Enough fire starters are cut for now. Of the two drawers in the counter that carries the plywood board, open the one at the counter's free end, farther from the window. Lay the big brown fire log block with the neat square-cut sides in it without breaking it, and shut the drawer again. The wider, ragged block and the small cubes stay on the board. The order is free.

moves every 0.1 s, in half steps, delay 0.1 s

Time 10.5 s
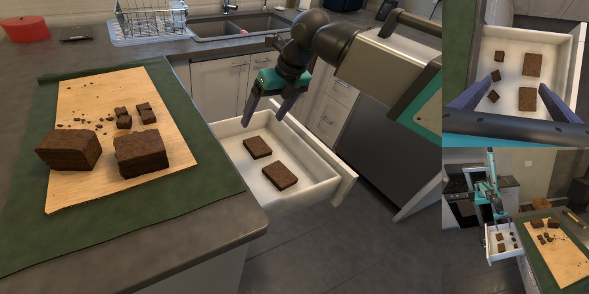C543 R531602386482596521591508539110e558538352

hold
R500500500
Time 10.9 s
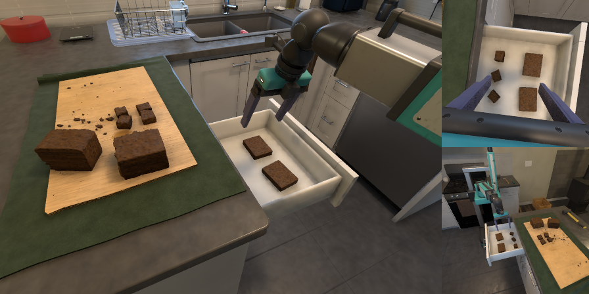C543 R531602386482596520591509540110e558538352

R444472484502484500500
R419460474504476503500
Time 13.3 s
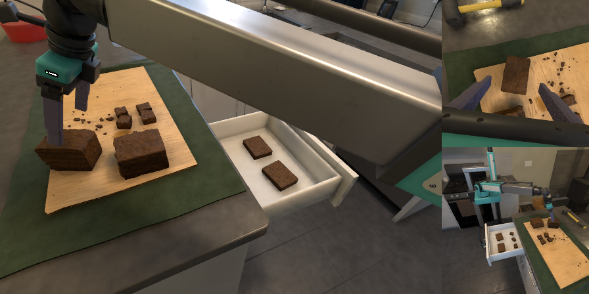C543 R417580349459591499497500600110e468520339

hold
R500500500
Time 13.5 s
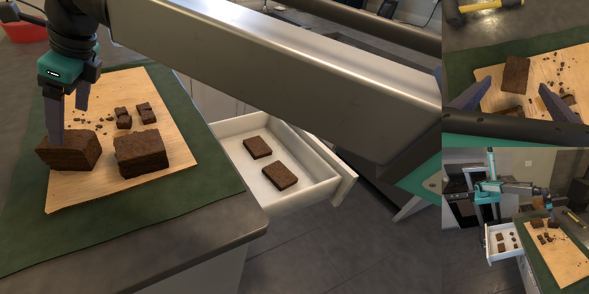C543 R418580350459591499497500600110e468520339

R494512499500502500495
R484532500
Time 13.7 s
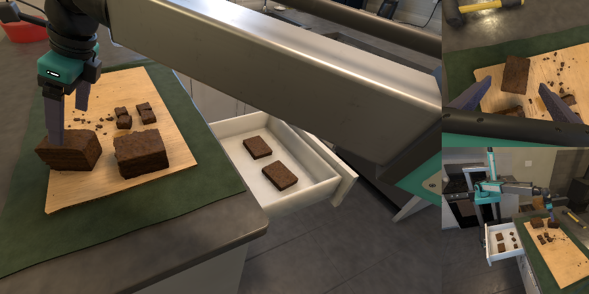C543 R417580349459591499497500600110e468521339

R478548501500502500500
R475552502
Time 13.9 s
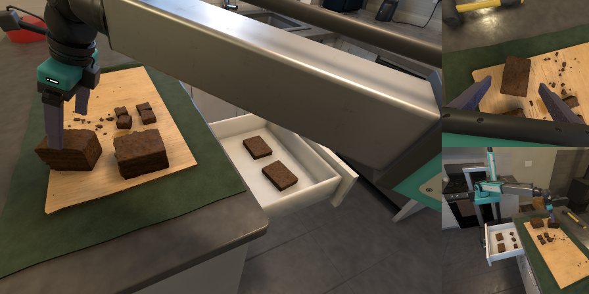C543 R415585349459591499498500600108e465525339

R478548501
R478546501500502500495
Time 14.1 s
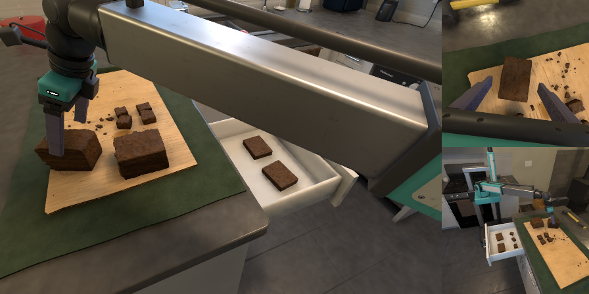C543 R412591350459591499498500600105e463529339

R480544499
R482538499500500500497
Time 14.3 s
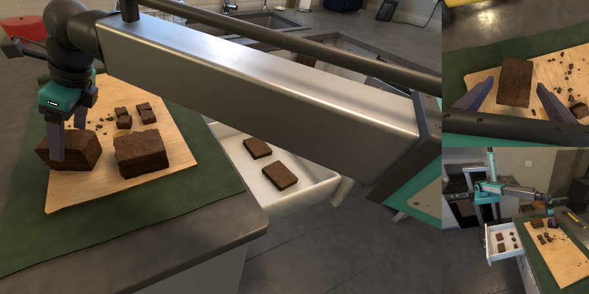C543 R410595350459591499499500600100e461534339

R488528500
hold
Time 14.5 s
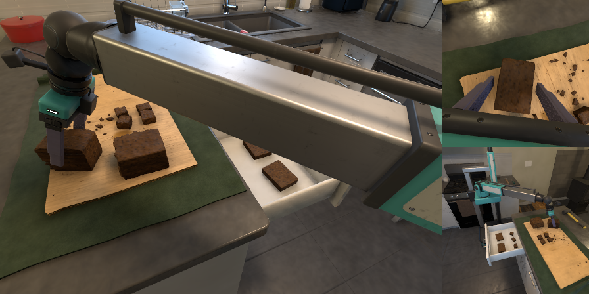C543 R409599350459591499499500600097e459537339

hold
R500498498500500500495
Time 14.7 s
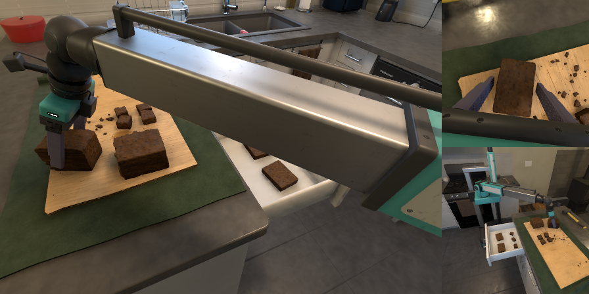C543 R409599350459591499499500600097e459537339

hold
R500500500500500500495
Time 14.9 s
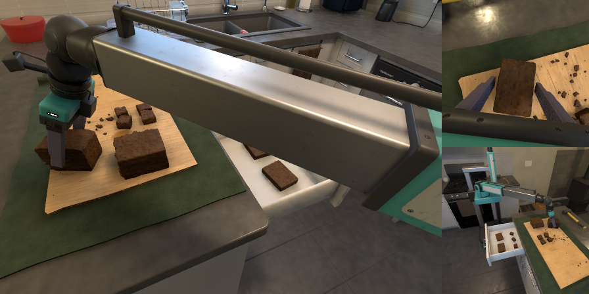C543 R408599349459591499499500600092e459537339

hold
R502500502500500500495
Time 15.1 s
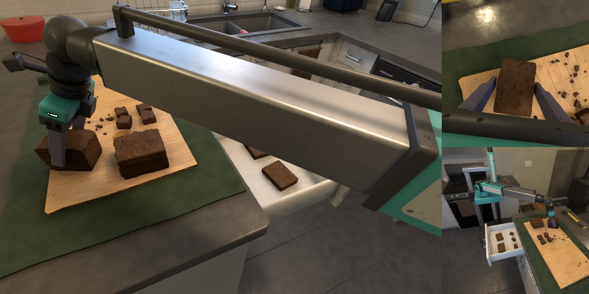C543 R409599350459591499499500600087e459537339

R500500500
R500500500500500500495
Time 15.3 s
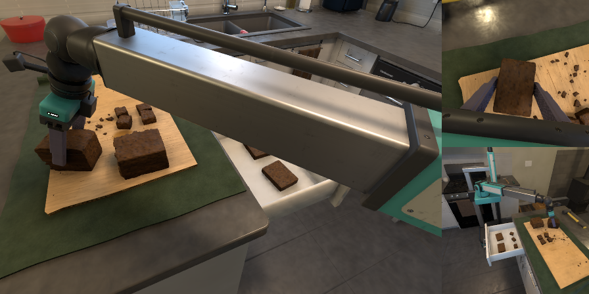C543 R409599350459591499499500600082e459537339

hold
R500498500500500500495
